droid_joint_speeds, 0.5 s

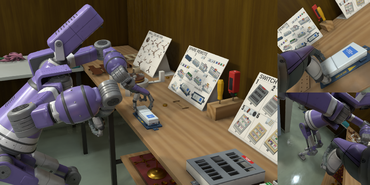R joints 128 125 -77 115 133 -113 -97, 168 -439 138, 0 0 -100, -17 99 0, 0, tips 17 41 104, 19 51 106, 7 44 65, -10 42 58. L joints 135 15 -103 112 56 -82 102, 505 -57 47, 2 0 -100, -100 2 -2, 61, tips 15 -9 125, 24 -85 125, 7 -84 126, -10 -40 66. Torso joints 292. Base. Camera -75 -1527 696, 34 88 -34, 93 -37 -3

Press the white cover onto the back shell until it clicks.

[0.00, 0.00, 0.00, 0.00, 0.00, 0.00, 0.00, 1.00, -0.004, -0.035, 0.022, -0.006, 0.032, 0.022, 0.000, 0.003, -0.001, 0.000, 0.002, -0.003, 0.05, 0.01, 0.08, -0.01, 0.12, -0.03, -0.07, 0.36, 0.000, 0.000, 0.000, 0.000, 0.000, 0.000, 0.000, 0.000, 0.000, 0.000, 0.000, 0.000, 0.000, 0.000, 0.000, 0.000]
